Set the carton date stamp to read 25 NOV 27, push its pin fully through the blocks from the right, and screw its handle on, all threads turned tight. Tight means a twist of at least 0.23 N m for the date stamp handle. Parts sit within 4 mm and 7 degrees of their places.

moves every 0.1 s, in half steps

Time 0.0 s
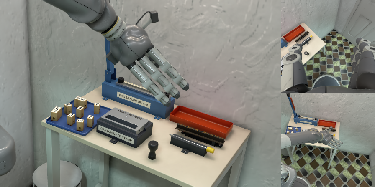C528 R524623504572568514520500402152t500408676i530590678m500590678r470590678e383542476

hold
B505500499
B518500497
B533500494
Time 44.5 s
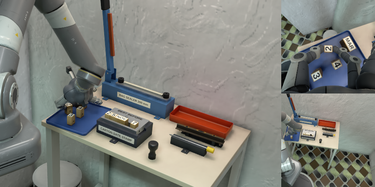C528 R445718624465578552581497558022t500476676i530624657m500522678r470624657e421580568

R500498500t500506498i500493506m500489496r500493506
R500486500t500506498i500492506r500492506e492492495
R500470500t500507498i500492506m500489497r500492506e489480487
R502446498500502500500i500492506r500492506e485460469
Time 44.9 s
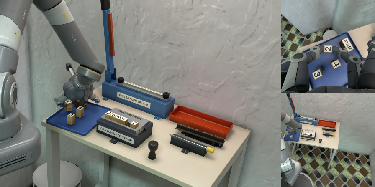C528 R445714624465578552581497558021t500477675i530615665m500521678r470615665e420578567

R506426496500506500500i500492505r500492505e484446453
R511420489500518500500i500492505r500492505e481438443
R521428482500532500500i500492505r500492505e479438438
R532454475500548500500i500492505r500492505e477450444
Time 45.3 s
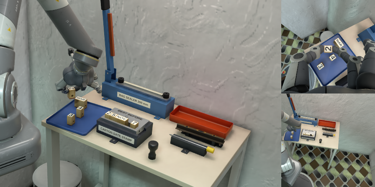C528 R448699622473578557589497546021t500477675i530606670m500521678r470606670e416565555

R542478468500562500500i500492504r500492504e476464454
R549492464500570500500i500491504r500491504e471472464
R551498462500576500500e464482473
R553500461500578498500e452490482
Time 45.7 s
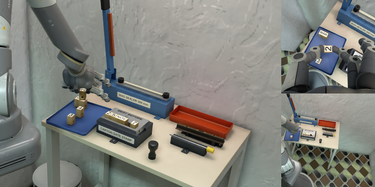C528 R460695614509578562599498488021t500477675i530596675m500521678r470596675e410558546

R553502461500578498500e441500493
R553502463500578498500e430512506
R553502465498578498500e421524515
R553500465500580498500e418536523
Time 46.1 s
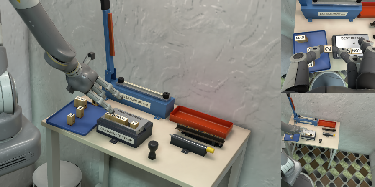C528 R473696605542578546576497435021t500477675i530595675m500521678r470595675e397559546

R555500467500580498500e420546531
R556500469500578498500
R558502469500578498500
R558502469498580498500
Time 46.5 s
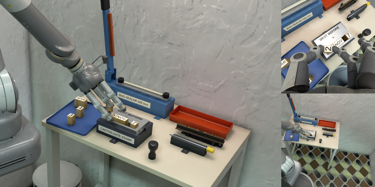C528 R486696597561578514525498403021t500477675i530595675m500521678r470595675e384569553

R560504471498578498500e466590569
R560506473500576498500e482598574
R556508473500574498500e512590571
R552506474498566498500e531574560
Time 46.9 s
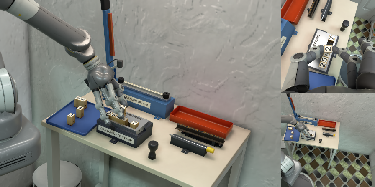C528 R498697590559578478468498405021t500477675i530595675m500521678r470595675e382588568

R544504476498554500500e534566549
R529502484500536500500e523552534
R515500491500520500500e512536521
R507500493500508500500
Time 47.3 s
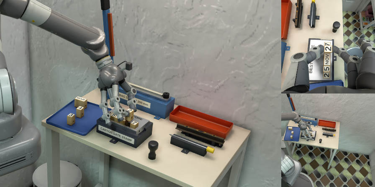C528 R504697586552578464446497416021t500477675i530595675m500521678r470595675e387599576

R504500498500502500500
hold
hold
R500502500
R500504500498502500500
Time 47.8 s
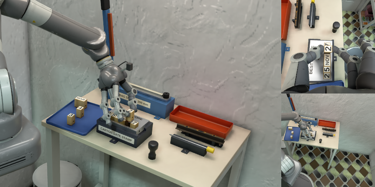C528 R504698586551578464445497416021t500477675i530595675m500521678r470595675e387600576

R500506502
R500508502500502500500
R500510500
R500510498
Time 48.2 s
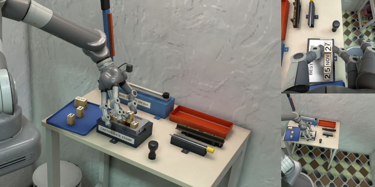C528 R504700586551578463444497417021t500477675i530595675m500521678r470595675e388602577

R500510500
R502510500
R502510500
R500510500
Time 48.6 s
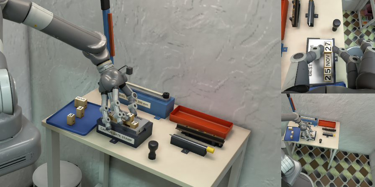C528 R504702587551578463444497417021t500477675i530595675m500521678r470595675e388603578

R500508500
R500508500
R500510498
R500510498
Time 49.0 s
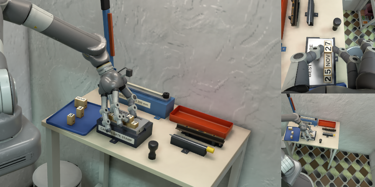C528 R504704586551578463444497417021t500477675i530595675m500521678r470595675e388605578

R500508500
R500508500
R500508500
R500506500
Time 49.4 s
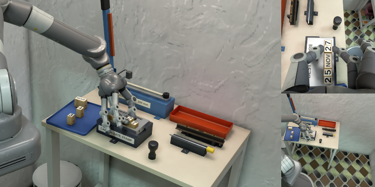C528 R504706587551578463444496417021t500477675i530595675m500521678r470595675e388606579

R500506500
R500508498
R500506500e494512502
R500502500
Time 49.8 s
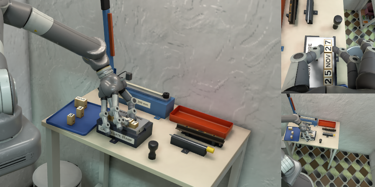C528 R504707587551578463444497417021t500477675i530595675m500521678r470595675e388607579

hold
hold
Rt500505499m500492497
Rt500502500m500497499
Rt500499500m500501500
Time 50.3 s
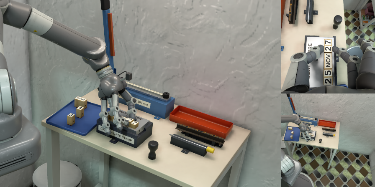C528 R504707587551578463444497417022t500476676i530595675m500521678r470595675e388608579

Rt500498500m500502500
R502488500t500497500m500503500
R504476498t500500499m500499500
R516470495502500504500t500501500i500504498m500499500r500504498
